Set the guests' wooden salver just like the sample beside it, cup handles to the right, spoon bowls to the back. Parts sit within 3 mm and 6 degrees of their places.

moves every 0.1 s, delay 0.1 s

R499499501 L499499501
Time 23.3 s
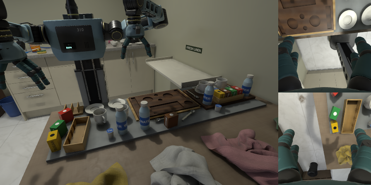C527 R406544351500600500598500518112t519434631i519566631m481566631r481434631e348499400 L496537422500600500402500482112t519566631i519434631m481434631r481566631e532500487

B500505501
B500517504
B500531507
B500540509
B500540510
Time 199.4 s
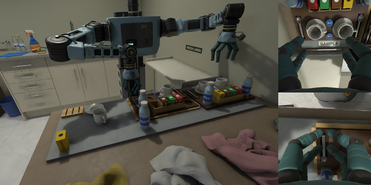C527 R487591426500600500594500533004t518491631i519512631m481510631r481490631e415524405 L613551440500600500403500474079t519548631i519453632m481452631r481548631e619510516

Ri500495500m500495500r500505500
Ri500495500m500496500r500504500
Rt500504498i500495498m500495498r500505498
R499500500t500505498i500494497m500494497r500506497
R499504500501500500500
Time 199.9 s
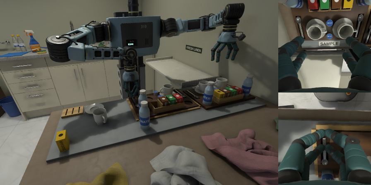C527 R487592426500600500594500533000t518495631i519508631m481506631r481494631e415524405 L613551440500600500403500474079t519548631i519453632m481452631r481548631e619510516

R499509500m500494497
R499511500
R499510500r500506498
R499507502
R499503503r500505498
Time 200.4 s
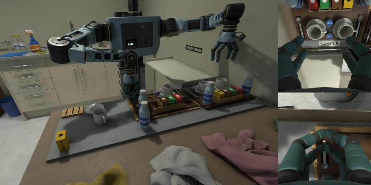C527 R487596426500600500594500533000t518496631i519508631m481506631r481494631e415526405 L613551440500600500403500474079t519548631i519453632m481452631r481548631e619510516

R499501505t500503499m500495498
R499501505i500495498
R499498504t500503498
R499495503
R499491501
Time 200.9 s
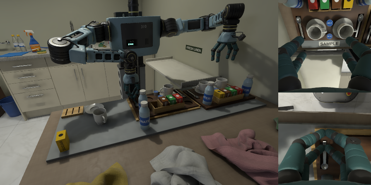C527 R487595428500600500594500533000t518495631i519508631m481506631r481494631e415526405 L614551440500600500403500474079t519548631i519453632m481452631r481548631e619510516

R499488501m500495498r500504498
R499490501t500502499
Ri500496498m500496498
hold
hold
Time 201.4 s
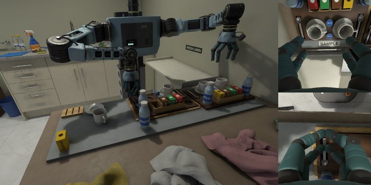C527 R487592428500600500594500533000t518495631i519508631m481506631r481494631e415525405 L614551440500600500403500474079t519548631i519453632m481452631r481548631e619510516

R499496500
R499492500
R498488500r500504498
R496486500500498500500t500502499i500497498m500497498r500503498
R492487497500496500500t500489503i500510502m500510502r500490502
R488488495500494500500t500468505i500534504m500535504r500465504
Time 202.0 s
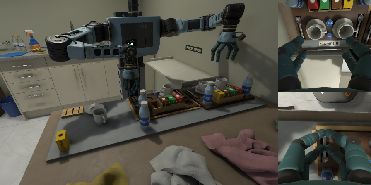C527 R487588427500600500594500534000t518495631i519508631m481507631r481493631e414523405 L614551440500600500403500474079t519548631i519453632m481452631r481548631e619510516

R485492493500493500500t500450501i500549501m500550501r500450501
R484494493500493500500i500542498m500543498r500457498
R483496492500492500500t501475495
R482497492500491500500i500511497
R482498492500490500500
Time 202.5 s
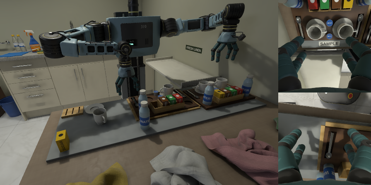C527 R481585424500600501590499544097t519443632i519557632m481556632r481444632e405520409 L613551440500600500403500474079t519548631i519453632m481452631r481548631e619510516

R482499492500490501500i500501499m500501499
R483499492499490501500t500501500r500500499
R483500492499489500500
R483500492500488500500
R482500492500488500500
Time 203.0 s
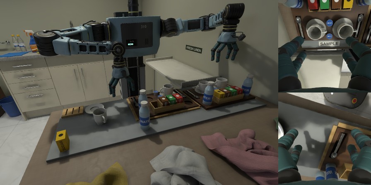C527 R474585420500600500582500558101t519442631i519558631m481558631r481442631e397519414 L613551440500600500403500474079t519548631i519453632m481452631r481548631e619510516

R482499492500488500500
R482499492499488500500
R483500492499488500500
R483500492500488500500
R483500492500488501500
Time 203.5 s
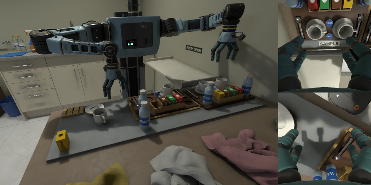C527 R466585416500600500570500572101t519442631i519558631m481558631r481442631e390518420 L613551440500600500403500474079t519548631i519453632m481452631r481548631e619510516

R482500492500487501500
R482500492500487500500
R482500492500487500500
R483499492499488500500
R483499492499488500500
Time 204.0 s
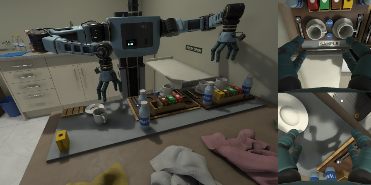C527 R459585411500600501554499584101t519442631i519558631m481558631r481442631e384517426 L613551440500600500403500474079t519548631i519453632m481452631r481548631e619510516

R483499492500488500500
R483500492500488500500
R483500492500489500500
R483500492499489501500
R482501492499489501500
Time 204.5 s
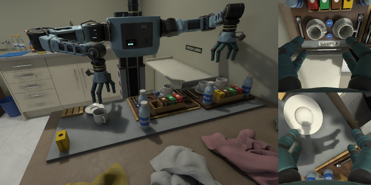C527 R452585407501600500539499592101t519442631i519558631m481558631r481442631e380516432 L613551440500600500403500474079t519548631i519453632m481452631r481548631e619510515

R482501492500490500500
R483502492500491500500
R483502492500491500500
R483504492500491500500
R484505493500492500500
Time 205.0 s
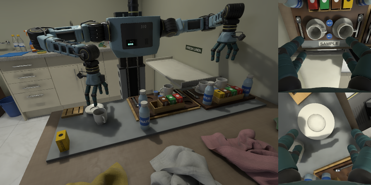C527 R445585403500600500524500597101t519442631i519558631m481558631r481442631e377516437 L613551440500600500403500474079t519548631i519453632m481452631r481548631e619510515

R486508494499493500500
R488511495499494500500
R492514497500495501500
R496514499
R498510500
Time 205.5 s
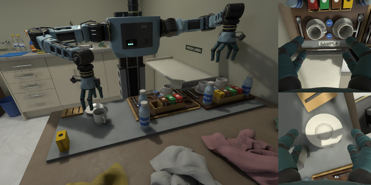C527 R440590400500600500515500599101t519442631i519558631m481558631r481442631e377516438 L613551440500600500403500474079t519548631i519453632m481452631r481548631e619510515

hold
hold
hold
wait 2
R501499501
hold
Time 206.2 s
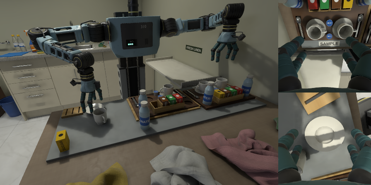C527 R440592400500600500514500599101t519442631i519558631m481558631r481442631e377516438 L613551440500600500403500474079t519548631i519453632m481452631r481548631e619510515

R501500500
hold
hold
hold
R500506502499500499500
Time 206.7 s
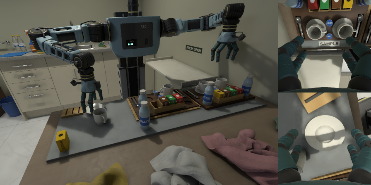C527 R440592400500600500514500599101t519442631i519558631m481558631r481442631e377516438 L613551440500600500403500474079t519548631i519453632m481452631r481548631e619510515

R500512502499499499500
R500515502
R500514501
R500509501
hold
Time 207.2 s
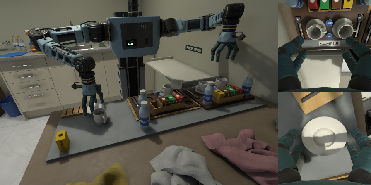C527 R440597400500600500513500599101t519442631i519558631m481558631r481442631e378517437 L613551440500600500403500474079t519548631i519453632m481452631r481548631e619510515

hold
Rt500505500i500494500m500495500r500507500
hold
Rt500505500i500494500m500495500
Rt500505500i500494500m500495500r500506500
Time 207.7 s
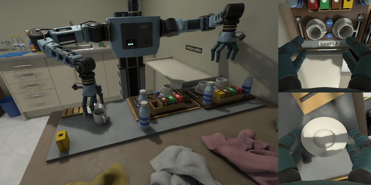C527 R440598400500600500513500599091t519447631i519553631m481554631r481448631e378517437 L613551440500600500403500474079t519548631i519453632m481452631r481548631e619510515

Rt500505500i500495500m500495500
Rt500502501i500496501m500496501r500505501
Rt500506501i500490501m500491501r500510501
Rt500509501i500485501m500486501r500515501
Rt500509500i500485500m500486500r500515500
R499497501
R499494501
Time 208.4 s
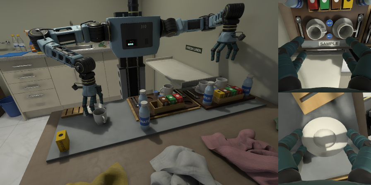C527 R440598400500600500513500599081t519452631i519548631m481548631r481453631e378517437 L613551440500600500403500474079t519548631i519453632m481452631r481548631e619510515

R500489501t500507500i500488500m500489500r500512500
R500486501t499505500i500490500m500491500r500510500
R500485501t499504500i500492500m500493500r500508500
R500486501t500503501i500493501m500495501r500507501
R500490500t500503501i500495501m500496501r500505501
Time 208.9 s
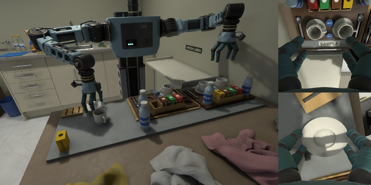C527 R440593400501600500513500599081t519451631i519548631m481549631r481453631e377516438 L613551440500600500403500474079t519548631i519453632m481452631r481548631e619510515

Rt500502500m500497500
Rt500504500i500492500m500493500r500508500
Rt500508500i500486500m500487500r500513500
Rm500487501r500514500
R500498501t500507501i500488501m500490501r500512500
R505491502500499500500t500505501i500491501m500492501r500509500
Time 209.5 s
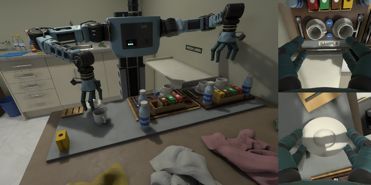C527 R440591400500600500513500599081t519452631i519548631m481549631r481453631e377516438 L613551440500600500403500474079t519548631i519453632m481452631r481548631e619510515

R512484504500498500500t500504500i500492500m500494500r500508500
R529482508500496500500
R546485512500493500500t500506500i500489500m500490500r500510500e519499464
R561491516500490500500t500505501i500490501m500491501e532499449
R570495517500487500500t500504501i500492501m500493501r500507501e544500441
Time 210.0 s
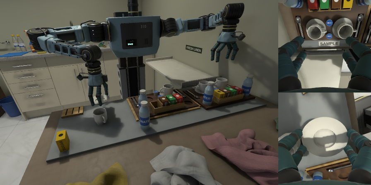C527 R454585404500600500506500600081t519452631i519549631m481549631r481453631e383516428 L613551440501600500403501474079t519548631i519453632m481452631r481548631e619509515

R573498519500486499500t499503501i500494501m500495501r500506501e555502441
R575499519500485499500i500493500r500506500
R575499520500485499500t500507500i500488501m500490501r500511500
R575499520500485499500t500509500i500486501m500487501r500514500
R572501519500486499500i500485500m500486500r500514500
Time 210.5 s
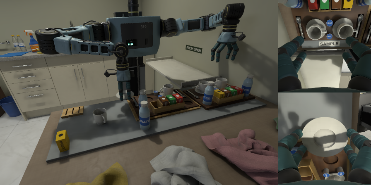C527 R486585413500600500484500599081t519452631i519548631m481549632r481453631e411517406 L613551440501600500403501474079t519548631i519453632m481452631r481548631e619510516

R568503518500488498500i500486500m500487500
R556508515500491498500t500507500i500487500m500488500r500512500e559508487
R543513512500494498500t500506500i500489500m500490500r500511500e546507493
R525517507t500505500i500490500m500491500r500509500
R511518504500498499500t500504500i500492500m500493500r500508500
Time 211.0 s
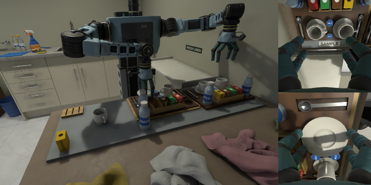C527 R509589420500600500471500596081t519452631i519548631m481549631r481453631e436521401 L614551440500600500403500474079t519548631i519453632m481452631r481548631e619510516

R502512501t500503500i500493500m500494500r500507500
R499506500i500494501m500496501r500506501
Rt500502501i500495501m500497501r500505501
Ri500496500r500504500
Ri500495500m500496500
Rt500506500i500490500m500491500r500510500
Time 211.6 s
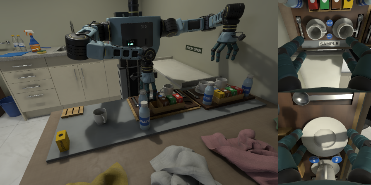C527 R510592420501600500471501596082t519451632i519549631m481549631r481452631e437522401 L614551440500600500403500474079t519548631i519453632m481452631r481548631e619510516

Rt500509500i500485500m500487500r500514500
Rm500487500r500515500
R498500501t499507500i500487500m500489500r500512500
Rt499505501i500490501m500492501r500509501
Rt499503501i500493501m500494501r500507501
R499499501t500502500i500495500m500496500r500505500
Rt500504500i500492501m500494501r500507500
Rt500508500i500487501m500488501r500513500
Ri500486500r500514500
R499500501i500488500m500489500r500512500
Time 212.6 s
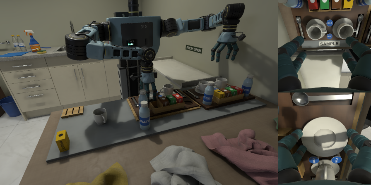C527 R510592420501600500471500596081t519452631i519548631m481548632r481453631e437522401 L614551440500600500403500474079t519548631i519453632m481452631r481548631e619510516

R499502501t500506500i500489500m500491500r500510500
R499506501t500505500i500491500m500492500r500509500
R499508501t500504500i500492500m500493500r500507500
R499509501t500503501i500494501m500495501r500506501
R499507501t500502501i500495501m500497501r500504501
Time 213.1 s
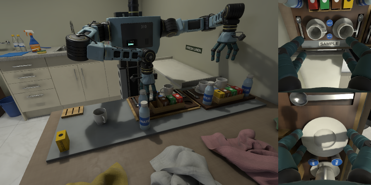C527 R510595420501600500471500596082t519451631i519549631m481549631r481452631e437524401 L614551440500600500403500474079t519548631i519453632m481452631r481548631e619510516

Rt500501500i500497500m500498500r500503500
Rt500504500i500493500m500494500r500507500
Rt500508500i500487500m500488500r500512500
Ri500486501m500487501r500514500
Rt500506501i500489501m500490501r500511501
Rt500503500i500495500m500495500r500505500
Rt500499500i500500499m500501500r500499500
Rt500498500i500502500m500502500r500498500
Rt500496500i500504500m500504500r500496500
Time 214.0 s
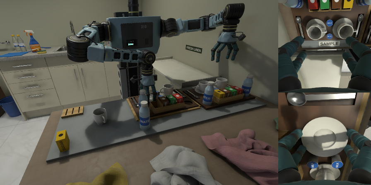C527 R510596420501600500471500596084t519450631i519550631m481550631r481451631e437524401 L614551440500600500403500474079t519548631i519453632m481452631r481548631e619510516

Rt500493500i500508500m500508500r500492500
Ri500506500m500506500
hold
hold
R499495501t499500500
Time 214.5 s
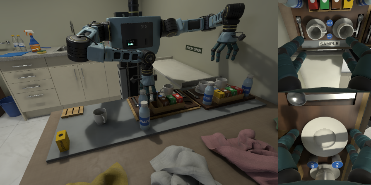C527 R510596420501600500471501596097t519443631i519556631m481556632r481444631e437524401 L614551440500600500403500474079t519548631i519453632m481452631r481548631e619510516

R499487501
R499472500500501500500t500512500i500487500m500489499r500512500
R498455500500503500500t500512500
R494441497500507500500t500511500i500488500m500489500r500512500
R488431493500512500500t500501500i500498500m500499500r500501500
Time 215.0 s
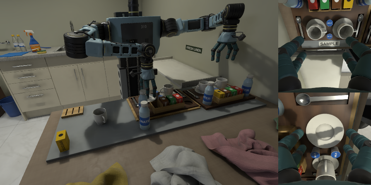C527 R509582420501600500474501597075t519455631i519545631m481546631r481454631e435518400 L614551440500600500403500474079t519548631i519453632m481452631r481548631e619510516

R477435485500517500500t500505500i500493500m500492500r500507500e474469503 Le499499499
R465449476501519500500i500495500m500495500r500504500
R452468468501522500500
R441484459501525501500i500497500m500497500r500502500
R434494455500527501500t500505500i500491500m500492500r500508500
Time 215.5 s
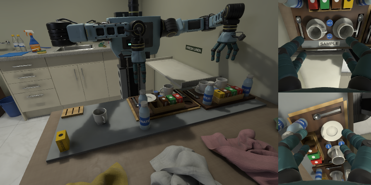C527 R495562408502600500503500600064t519459631i519540631m481541631r481459631e417510403 L614551440500600500403500474079t519548631i519453632m481452631r481548631e619510516

R431499453500528501500t500502500i500497500m500497500r500503500
R430500453500528501500t500500499i500502500m500501500r500501500e450499531
R430501452500528501500t500498500m500503500r500498500
R434507455500526501500
R441519460500523501500
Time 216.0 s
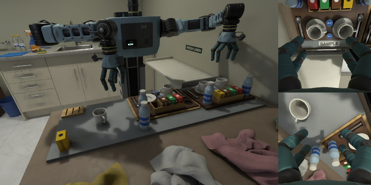C527 R467563386501600500542499591063t519460631i519539631m481539631r481461631e395511415 L613551440500600500403500474079t519548631i519453632m481452631r481548631e619510516

R454533470500519501500
R469544480499515501500
R483544489499511501500
R492537496499507501500
R496524499
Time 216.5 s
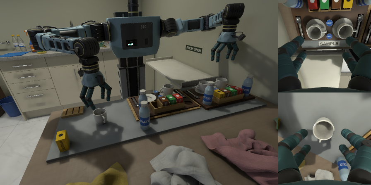C527 R454578377500600500561499580064t519460631i519540631m481539631r481461631e391516419 L613551440500600500403500474079t519548631i519453632m481452631r481548631e619510516

R498513501
hold
hold
hold
R500506501
R501513500
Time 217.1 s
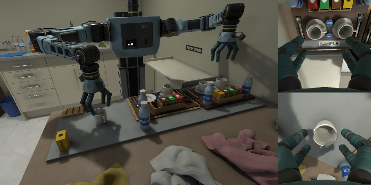C527 R454582377500600500561500579064t519460631i519540631m481539631r481461631e391517419 L613551440500600500403500474079t519548631i519453632m481452631r481548631e619510516

R501519501
R500521501
R500519501
R499514501
R499508501
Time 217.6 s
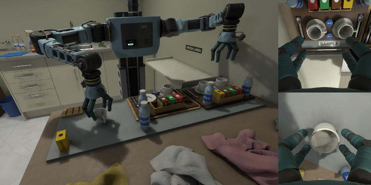C527 R454590377500600500561500579064t519460631i519540631m481539631r481461631e392519419 L613551440500600500403500474079t519548631i519453632m481452631r481548631e619510516

hold
hold
Rt500506500i500494500m500494500r500506500
Rt500501500i500498500m500498500r500502500
Rt500505499i500492499m500492499r500508499
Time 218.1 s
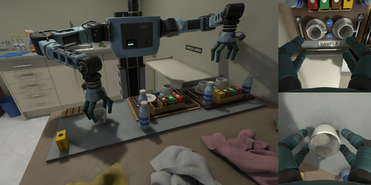C527 R454591377500600500561500579059t519463631i519537631m481537631r481463631e392520419 L613551440500600500403500474079t519548631i519453632m481452631r481548631e619510516

Rt500505500i500495500m500495500r500505500
Ri500495500m500495500r500505500
Rt500505500i500495500m500495500r500505500
Rt500501500i500499500m500499500r500501500
Rt500504499i500494499m500494499r500507499
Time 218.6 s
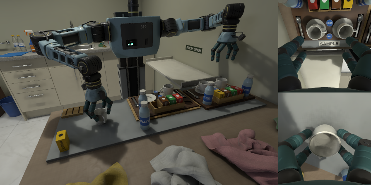C527 R454591377500600500561500579046t519469631i519531631m481530631r481470631e392520419 L613551440500600500403500474079t519548631i519453632m481452631r481548631e619510516

Rt500507499i500489498m500489498r500511498
Rt500509498i500486497m500486497r500514497
hold
R500497500t500506499i500489498m500489498r500512497
R500494500t500505499i500491498m500491498r500510498
R500489501t500504499i500492498m500492498r500509498e499494500
R500486501t500503500i500493499r500508499e499492500
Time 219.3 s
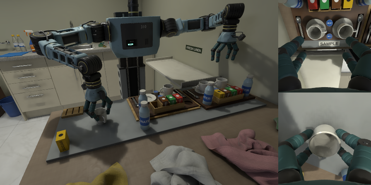C527 R454590377500600500561500579041t519472630i519528631m481528631r481472631e392519419 L613551440500600500403500474079t519548631i519453632m481452631r481548631e619510516

R499485501m500493499
R500486501r500508498
R500490501
hold
hold
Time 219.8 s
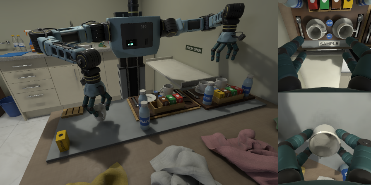C527 R454585377500600500561500579041t519471631i519528631m481528631r481472631e391517419 L613551440500600500403500474079t519548631i519453632m481452631r481548631e619510516

Ri500494499m500494499r500507499
Rt500503499r500506499
hold
Ri500495499m500495499
Ri500494499m500494499r500507499
R500499501t500504499i500492498m500492498r500509498
